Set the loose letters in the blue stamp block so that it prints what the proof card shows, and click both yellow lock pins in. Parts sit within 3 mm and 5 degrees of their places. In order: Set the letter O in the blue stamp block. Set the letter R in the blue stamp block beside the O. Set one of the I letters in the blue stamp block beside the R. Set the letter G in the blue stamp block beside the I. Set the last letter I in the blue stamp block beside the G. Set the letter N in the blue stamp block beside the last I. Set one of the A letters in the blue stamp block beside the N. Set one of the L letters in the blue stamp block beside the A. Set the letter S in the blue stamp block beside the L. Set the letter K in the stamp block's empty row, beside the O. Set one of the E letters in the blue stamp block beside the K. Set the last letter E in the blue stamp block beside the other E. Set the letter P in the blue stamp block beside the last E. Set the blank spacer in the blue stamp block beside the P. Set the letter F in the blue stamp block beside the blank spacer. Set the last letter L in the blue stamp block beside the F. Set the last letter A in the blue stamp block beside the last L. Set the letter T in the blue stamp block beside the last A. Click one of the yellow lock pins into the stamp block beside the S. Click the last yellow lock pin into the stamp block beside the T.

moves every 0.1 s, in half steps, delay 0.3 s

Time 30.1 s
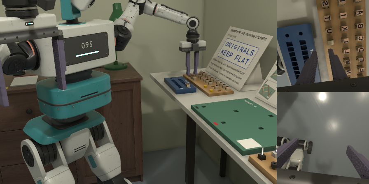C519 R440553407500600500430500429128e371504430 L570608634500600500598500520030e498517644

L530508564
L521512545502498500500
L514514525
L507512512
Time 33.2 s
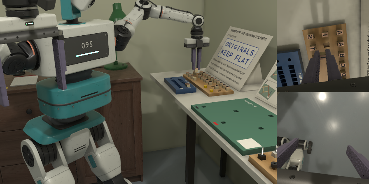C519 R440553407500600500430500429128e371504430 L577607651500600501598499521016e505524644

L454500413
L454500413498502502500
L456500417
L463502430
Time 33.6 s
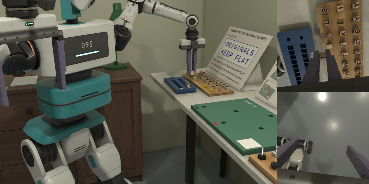C519 R440554407500600500430500429128e371504430 L567606633501600501598499520016e497516644

L472504448
L486510473
L495516492
L500514500
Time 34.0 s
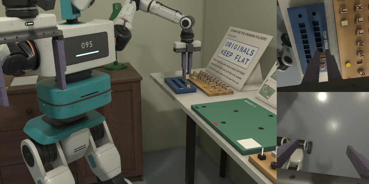C519 R440553407500600500430500429128e371504430 L559606616500600501598499519016e494512643

L502504500
hold
hold
L500512500500502500500
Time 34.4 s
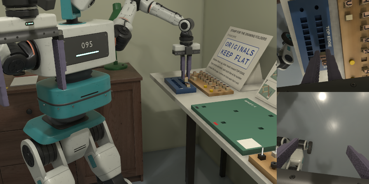C519 R440553407500600500430500429128e371504430 L558609614500600500598500519016e494513643

L500522500
L500524500
L500520502
L500518500
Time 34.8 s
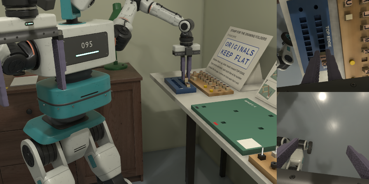C519 R440553407500600500430500429128e371504430 L558610614500600500598500519016e495513643

L500518500
L500512500
hold
hold
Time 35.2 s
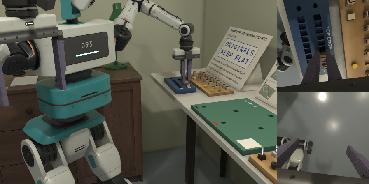C519 R440553407500600500430500429128e371504430 L558615614500600500598500519016e497514643

L500500500500500500514
hold
hold
hold
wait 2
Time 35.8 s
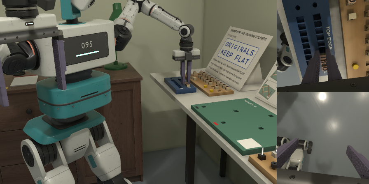C519 R440553407500600500430500429128e371504430 L558616614500600500598500519016e497514643

L504490500
L512472497
L530464492
L555472484
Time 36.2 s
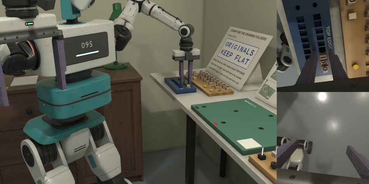C519 R440553407500600500430500429128e371504430 L558615614500600500598500518030e497514643

L575486479500498500500
L583496476
L585498478
L585500478
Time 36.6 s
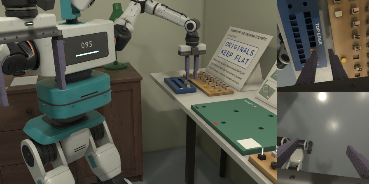C519 R440553407500600500430500429128e371504430 L567609612500600500598500519030e501515642

L585502476500498498500
L587500476
L579502481
L561510484
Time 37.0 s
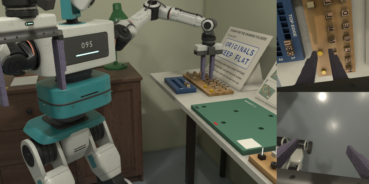C519 R440553407500600500430500429128e371504430 L585609607500600500598500520030e517524639

L541514489502498498500
L526514492
L514510497
hold
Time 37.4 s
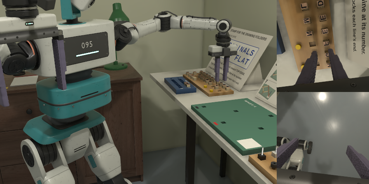C519 R440553407500600500430500429128e371504430 L601610603500600500598501521030e530539632

hold
L500500500500500500500
hold
hold
L500514500
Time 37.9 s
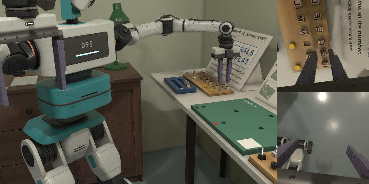C519 R440553407500600500430500429128e371504430 L603612602500600500598500521030e533543630

L500528498
L502524498
L502512500
hold
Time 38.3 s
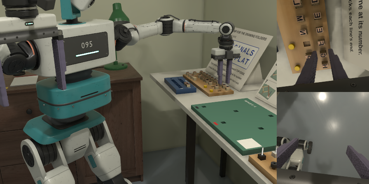C519 R440553407500600500430500429128e371504430 L603615602500600500598500521030e533544630

L498502500
L500502500500500500470
L500500500
hold
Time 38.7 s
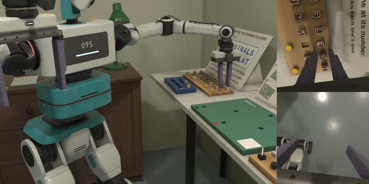C519 R440553407500600500430500429128e371504430 L603616602500600500598500521030e534544630

hold
hold
hold
L500498500
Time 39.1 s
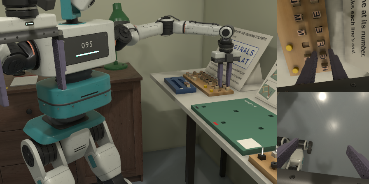C519 R440553407500600500430500429128e371504430 L603617602500600500598500521021e534544630

L500488500
L500476500
L492464503
L480460507
L457464517
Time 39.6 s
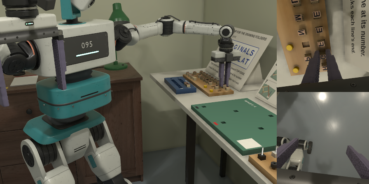C519 R440553407500600500430500429128e371504430 L603615602500600500598500521016e533544630

L431474525500502500500
L416486530
L410496530
L408502530
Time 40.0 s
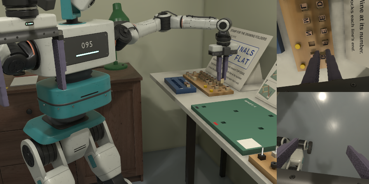C519 R440554407500600500430500429128e371504430 L598608604501600501598499521016e529536633

L408500532498502502500
L408500532
L412500530
L427502525500502502500
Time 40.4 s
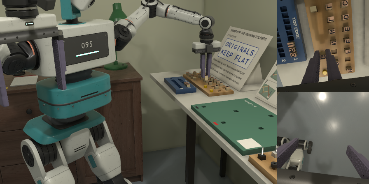C519 R440553407500600500430500429128e371504430 L577606611501600501598499520016e507518641

L447504518
L473510510
L492514505
L500512500
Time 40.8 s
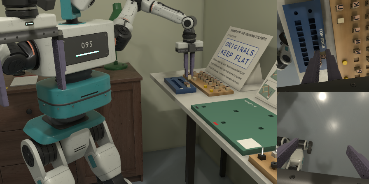C519 R440553407500600500430500429128e371504430 L560606616501600500598499519016e494513643

hold
hold
hold
L500510502
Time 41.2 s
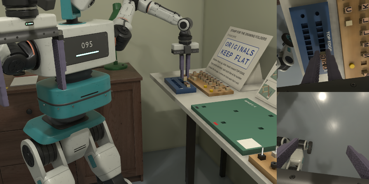C519 R440553407500600500430500429128e371504430 L557609618500600500598500519016e492513644

L500520502
L500524500
L500520500
L500520500
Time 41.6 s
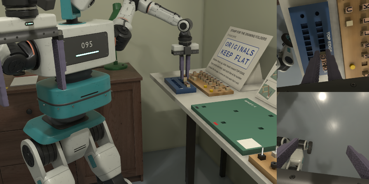C519 R440553407500600500430500429128e371504430 L557611618500600500598500519016e493513644

L500518500
L500510500
hold
L500502500
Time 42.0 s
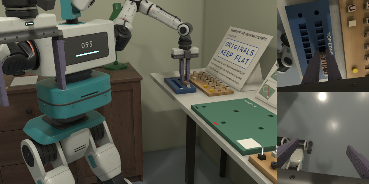C519 R440553407500600500430500429128e371504430 L557615618500600500598500519016e494514644

hold
L500502500500500502514
hold
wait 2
L500496502
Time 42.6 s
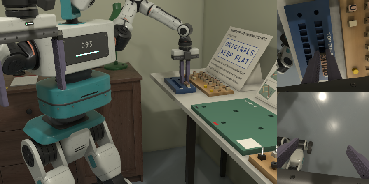C519 R440554407500600500430500429128e371504430 L557615618500600500598500519016e495514644

L502480506
L509464517
L521466545
L533478570
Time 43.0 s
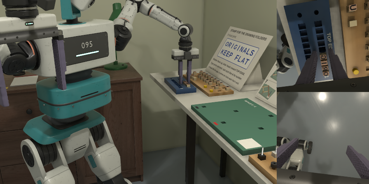C519 R440553407500600500430500429128e371504430 L557615618499600500598501519030e494514644

L540490586500498500500
L542498589
L542500591
L542500593
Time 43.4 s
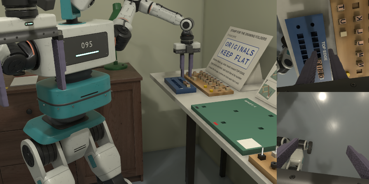C519 R440553407500600500430500429128e371504430 L562609630500600500598500519030e494516645

L542502593502498500500
L542502589
L535506574502498498500
L526512556
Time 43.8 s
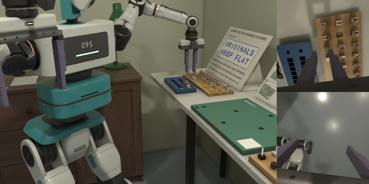C519 R440553407500600500430500429128e371504430 L571608650499600499598501520030e501522645

L516514535
L509512519
L505508510
hold
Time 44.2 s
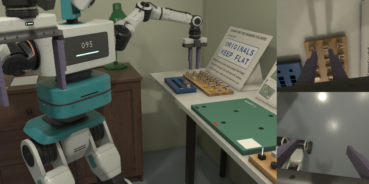C519 R440553407500600500430500429128e371504430 L578610665500600499598500521030e508528645

L500500500
hold
hold
hold
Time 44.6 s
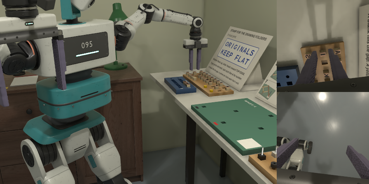C519 R440553407500600500430500429128e371504430 L579612666500600500598500521030e508529645

L500516500
L500530498
L500526498
L500512500
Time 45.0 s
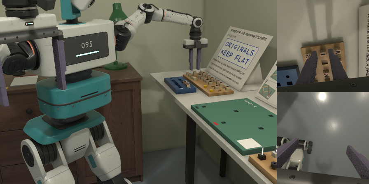C519 R440553407500600500430500429128e371504430 L578612667500600500598500521030e508528645

L500504500
hold
hold
L500500500500500500470
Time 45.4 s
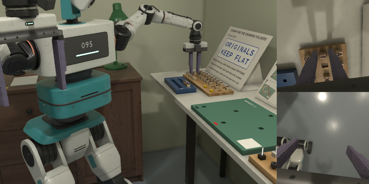C519 R440553407500600500430500429128e371504430 L578616666500600500598500521030e509530645

hold
hold
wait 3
L500498500
L500488500
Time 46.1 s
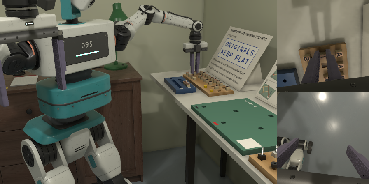C519 R440553407500600500430500429128e371504430 L578617666500600500598500521016e509530645

L500474500
L496464494
L489460483
L477466457
L465476432
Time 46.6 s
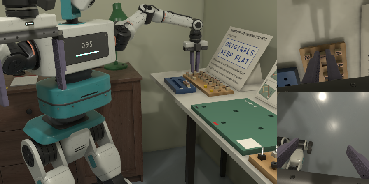C519 R440553407500600500430500429128e371504430 L578613666500600500598500521016e507528645

L458488419e458460501
L456496415498502502500
L454500413
L456500413
